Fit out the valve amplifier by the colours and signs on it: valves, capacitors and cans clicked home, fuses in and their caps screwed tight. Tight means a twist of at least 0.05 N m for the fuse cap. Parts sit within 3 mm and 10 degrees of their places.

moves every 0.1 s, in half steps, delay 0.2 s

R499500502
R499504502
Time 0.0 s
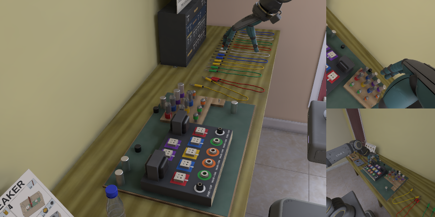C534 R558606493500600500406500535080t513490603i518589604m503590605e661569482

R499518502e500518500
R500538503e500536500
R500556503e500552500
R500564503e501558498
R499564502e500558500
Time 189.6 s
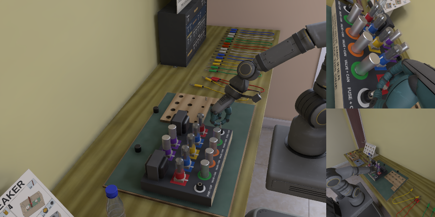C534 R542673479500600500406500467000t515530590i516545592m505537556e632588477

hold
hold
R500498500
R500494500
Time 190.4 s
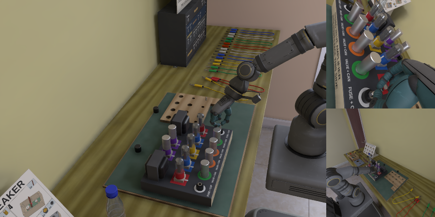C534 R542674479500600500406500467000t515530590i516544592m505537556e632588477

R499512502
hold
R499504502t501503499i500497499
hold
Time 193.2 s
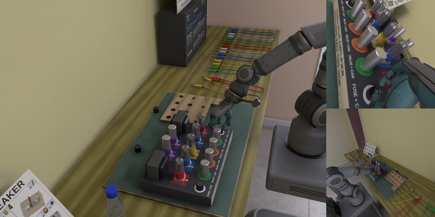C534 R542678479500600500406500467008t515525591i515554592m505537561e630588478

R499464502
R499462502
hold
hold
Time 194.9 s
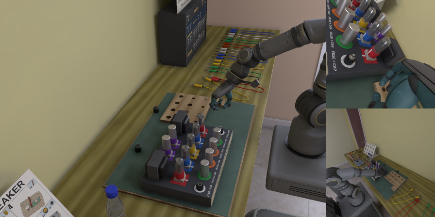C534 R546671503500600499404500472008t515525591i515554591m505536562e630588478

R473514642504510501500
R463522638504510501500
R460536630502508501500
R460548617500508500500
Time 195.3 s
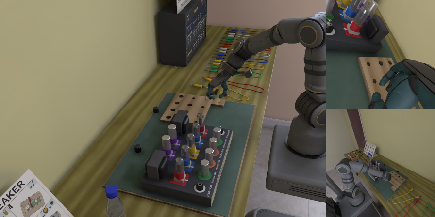C534 R545672525501600499403500477008t515525591i515554591m505536562e604588475

R468554588499508502500
R479554560
R489540532
R496522515
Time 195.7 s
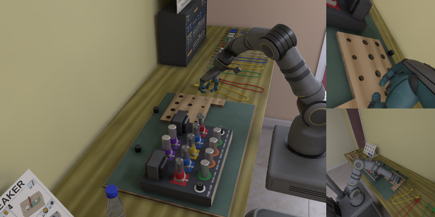C534 R538678544501600500402500481008t515525591i515554591m505536562e582599483

hold
hold
hold
hold
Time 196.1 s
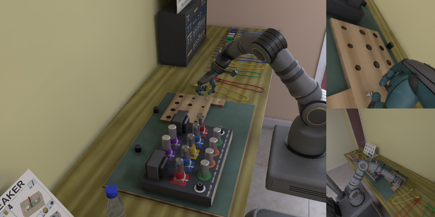C534 R537683548500600499401500483008t515525591i515554591m505536562e579603487

R500510500
R500520500t500502500i500497500
R501530498t500504500i501495500
R501532498t500504500
Ri501495500
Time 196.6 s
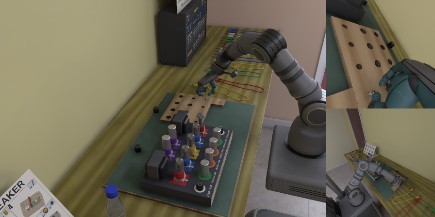C534 R537685547500600500401500483006t515526591i515553592m505536562e578603487

R502512501i500495500
Rt500502500i500495500
R500502500t500503500i500495500
Rt500501500i500499500
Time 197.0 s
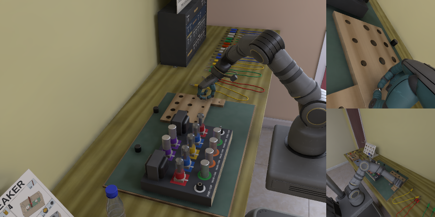C534 R537688547500600499401500483000t515529591i515547592m505536562e577604488

Rt500501499i500498499m500500499
Rt500502498i500498498m500500497
Rt501503498i501496498
Rm500500497
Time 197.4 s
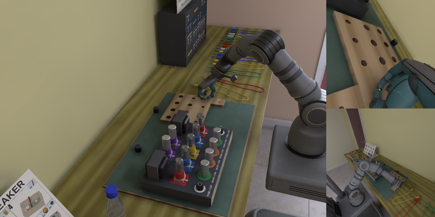C534 R537689547500600500401500483000t515530591i516545592m506537561e577604488

Rm500500497
Rt500503499
R502496501m500500498
R502490501
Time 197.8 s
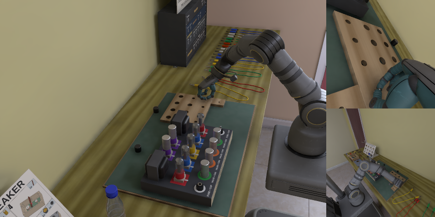C534 R537689547500600499401500483000t515530590i516545592m506537558e577604488

R500486500
R500478500
R498462499e507488485
R499442494
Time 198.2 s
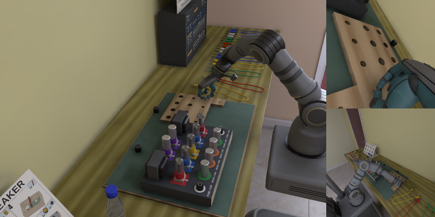C534 R537687547500600500401500483000t515530590i516545592m506537557e578604488

R498416477
R493396455
R489388426
R485394402500500500500e600438430
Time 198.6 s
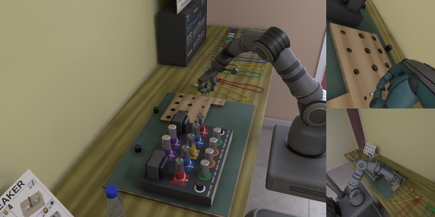C534 R537678546500600500401500483000t515530590i516545592m506537557e580601485

R482406381e628440440
R481422370498500499500e664448478
R480440361e689466529
R478452357
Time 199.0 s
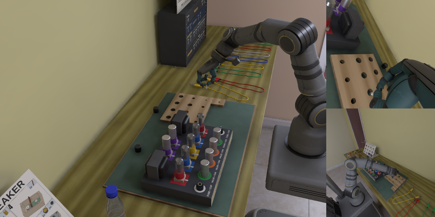C534 R534660528500600501401500483000t515530590i516545592m506537557e601589473

R475458355
R475460352
R476468350
R479478347
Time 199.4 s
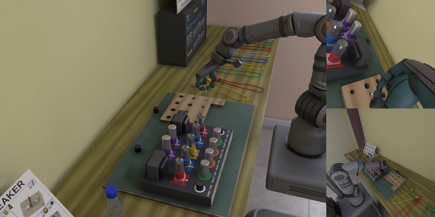C534 R531654508501600499401501483000t515530590i516545592m506537557e621587479

R479488347
R477494346
R477500346
R477506346
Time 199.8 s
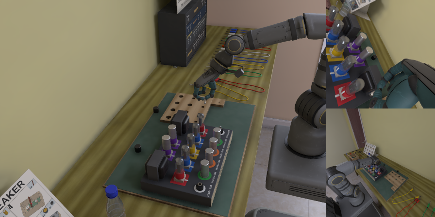C534 R527650481500600500401500483000t515530590i516545592m506537557e629588478

R477512346
R477516346
R477520346
R477526349
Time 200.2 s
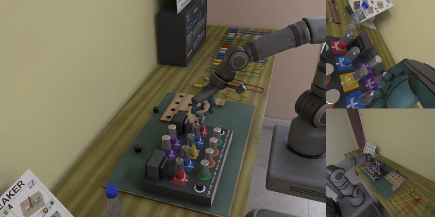C534 R524651460500600500401500483000t515530590i516545592m506537557e626587475

R476532350499500502500
R478542352
R480556358
R481566373
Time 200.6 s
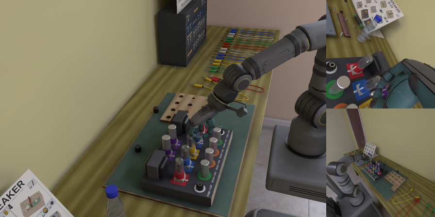C534 R521656436500600501401500483000t515530590i516545592m506537557e618586470

R487572403
R491568438
R497548469
R499526489
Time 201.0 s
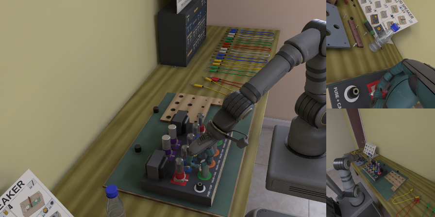C534 R518666417500600501401500483000t515530590i516545592m506537557e606588463

R498510499
hold
hold
hold
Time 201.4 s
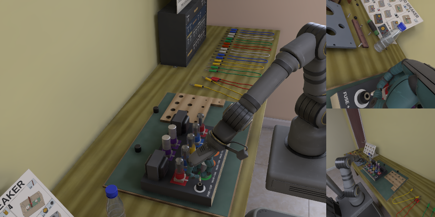C534 R518670414500600500401500483000t515530590i516545592m506537557e602589460

hold
hold
hold
R499498504
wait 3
R500506500
R500514500
R500522500
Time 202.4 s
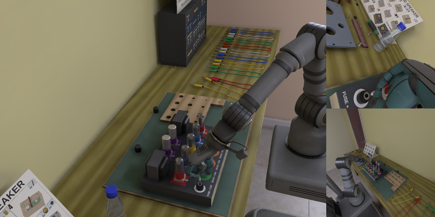C534 R517670414500600500401500483000t515530590i516545592m506537557e602589460

R500522500
R500516503
R500508503
hold
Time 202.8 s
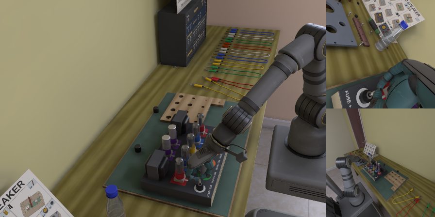C534 R517673414500600500401500483000t515530590i516545592m506537557e601590460

hold
hold
R500504503
R500510503
R500516503
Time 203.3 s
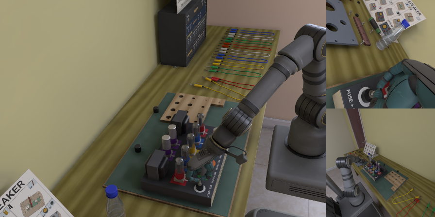C534 R517674414500600500401500483000t515530590i516545592m506537557e600590459

R500518503
hold
hold
hold
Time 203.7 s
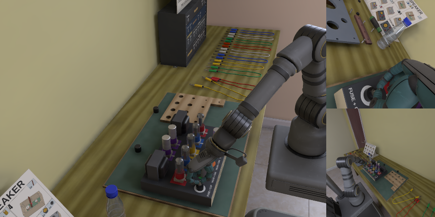C534 R517677414500600500401500483000t515530590i516545592m506537557e599590459

hold
Rt501502499m500500499
Rt500501500i500499500m500500499
Rt500499500i500501500m500500501
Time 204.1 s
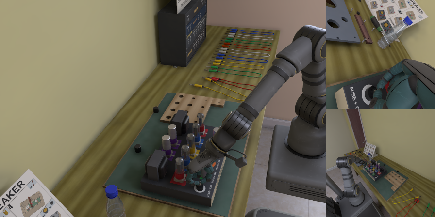C534 R518677414500600500401500483000t515530590i516545592m506537557e599590459

Rt500498500i500502500m500500501
Rt500498500i500502500
Rt500497500i500503500
Rt500494500i499507500m500500501
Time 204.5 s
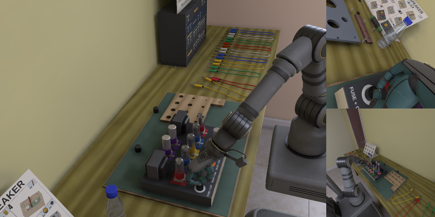C534 R518677414500600500401500483000t515529591i516546592m506537557e599590459

Rt500496500m500500503
Rt500499500m500500504
Rm500500504
Rt500501500
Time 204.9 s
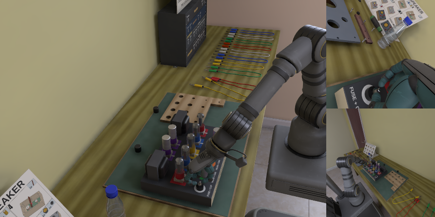C534 R518677414500600500401500483008t515524591i515552592m506536559e599590459

R499492502
R499484502
R499470502m500500501
R500462503
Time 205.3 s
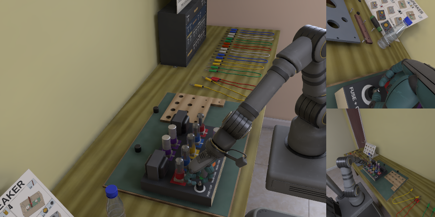C534 R517677414500600500401500483007t515525591i515553592m506536562e599590459

R500466503
hold
hold
hold
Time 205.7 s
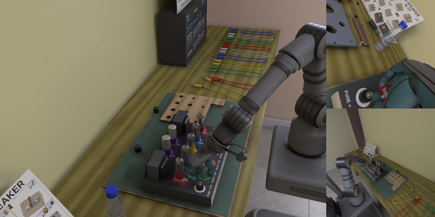C534 R517672414500600500401500483007t515525591i515553592m506536562e601590460

hold
R502476501
R502450501
R499428502
R499418502
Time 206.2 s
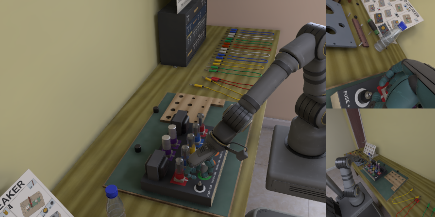C534 R518670414500600500401500483007t515525591i515553592m506536562e603589461

R499416502
R500418503
R500438503
hold
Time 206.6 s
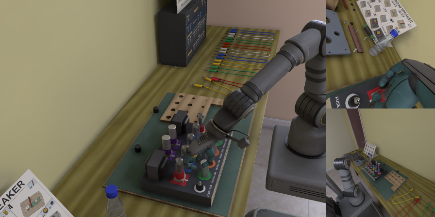C534 R517659414500600500401500483007t515525591i515553592m506536562e605588462

hold
hold
hold
hold
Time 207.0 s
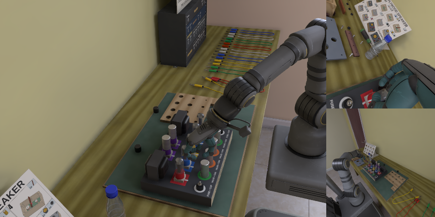C534 R518652414500600500401500483007t515525591i515553592m506536562e607588463

Rt500499501i499502502
Rt500494507i499509508m499501510
Rt500481513i500522513m498511528
Rt501471512i502530510m498537540
Rt501473507i503526504m499549533
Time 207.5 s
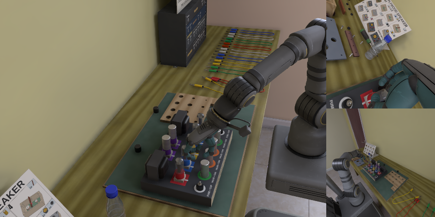C534 R518652414500600500401500483018t515519597i514563600m505537573e607588463

Rt498481501i503513500m500539516
Rt498490499i502506499m500522502
Rm500511500
Rm500507500
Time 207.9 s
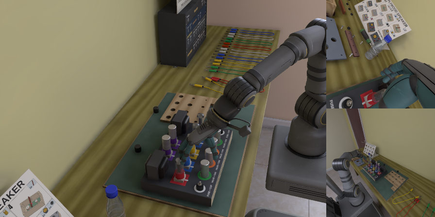C534 R518652414500600500401500483080t514492604i517588605m504582606e607588463

Rm500504500
R497498503t499507501i500497501m500497500
R487496515500496500500t499512501i500492501m500491500
R473492532500492500500t500515501i500489501m500488500
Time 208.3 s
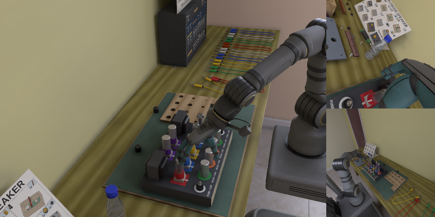C534 R518652414500600500401500483080t513490603i517589604m503590605e607588463

R451492559500484500500t500512500i500487500m500489500
R431494580500476500500t500512500i500489500m500489500
R415498599500472500500t500513500i500488500m500488500
R406502607500468500500t500508500i500488500m500488500
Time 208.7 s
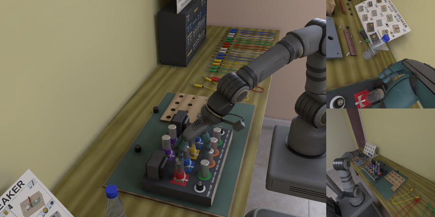C534 R513651419500600500402500478059t513505605i517576605m504577605e606588464

R405508611500468500500t500506500i500490500m500489500
R404512613499466502500t500504500i500495500m500494500
R404520613499466502500t500501500i500499500m500499500
R405528611499466502500t500505499i500497499m500499499e405548536
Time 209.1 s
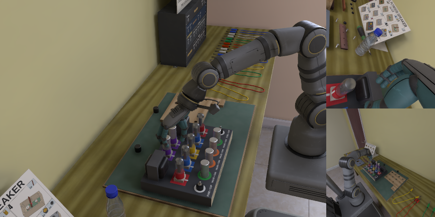C534 R499651435501600500407501462035t513515605i517563605m504563606e598590466

R406540607499466502500t500499500i500499500m500499500
R410550605500466503500t500504499i500497499m500497499
R414564600500466503500t500499500i500500501m500499500
R419576594500466503500
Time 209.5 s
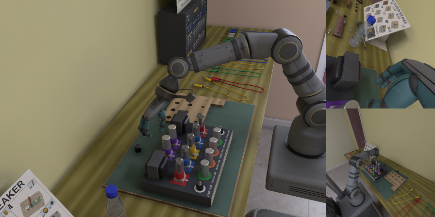C534 R484656452501600500416501446031t513518604i517561605m504562605e584597471

R430590582499468502500
R443600569500470500500
R460596548500474500500
R477584531500480500500
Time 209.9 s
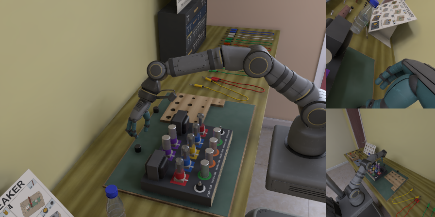C534 R471668466500600500427500432030t513518604i517561606m504561605e568612479

R491554514499486502500
R498528506
hold
hold
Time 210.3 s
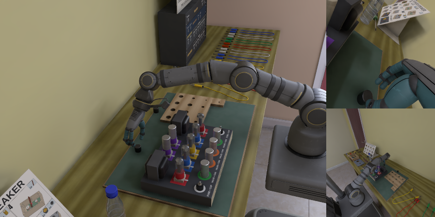C534 R468680471501600500435500424031t513518604i517561606m504561605e560627483

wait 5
R503498500
hold
hold
hold
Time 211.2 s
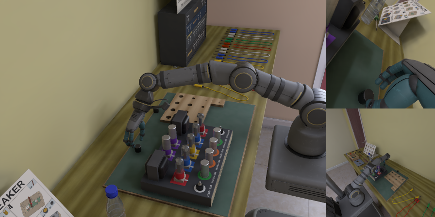C534 R468681471500600499435500424031t513518604i517561606m504561605e559627483

hold
R500512500
R500524500t500502500i500495499m500498500
R500536500t500504500i500493499m500496500
R502538501m500495500
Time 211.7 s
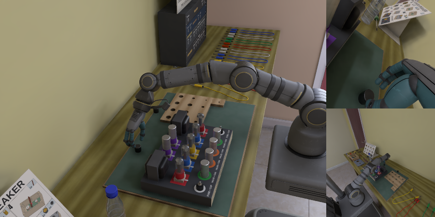C534 R468682471500600500435500424030t513518604i517561606m504561605e559627483

R502528501502500501500t500504500i500495500m500495500
Rt500503500i500496500m500495500
Rt500503500i500496500m500495500
Rt500499500m500495500
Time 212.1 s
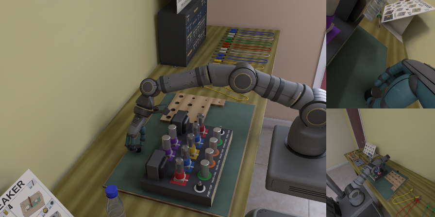C534 R468687471500600500435500424021t513521604i517554605m504556605e559628484

Rt500501500i500499500m499500500
Rt500505499i500497499m500500499
Rt501511498i500495499m500499499
Rt501511497i500494498m500497499
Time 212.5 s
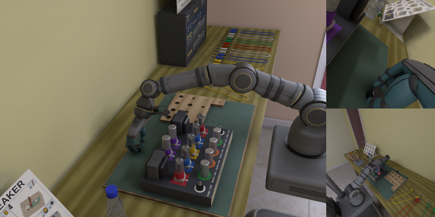C534 R468687471500600500435500424018t513521604i517552605m503553606e559628484

R500496500t501511497i500493498m500496499
R500478500500494500500m500495499
R503454497500486500500
R513422487500474500500
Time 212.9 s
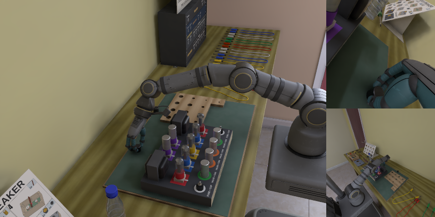C534 R468688471500600500435500424015t513524604i518551605m503553605e559628484

R523398475498462499500t500510498
R538388461498454499500
R551390448500450500500
R562402435500448500500
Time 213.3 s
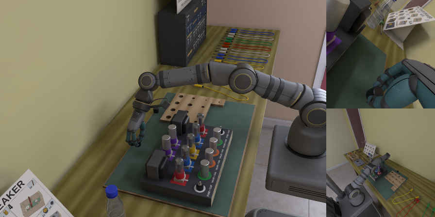C534 R469678469500600500444500417015t513524604i518551605m503553606e559629483

R571410424500448500500
R576424418498448499500
R583434413498448499500
R587446408498448499500
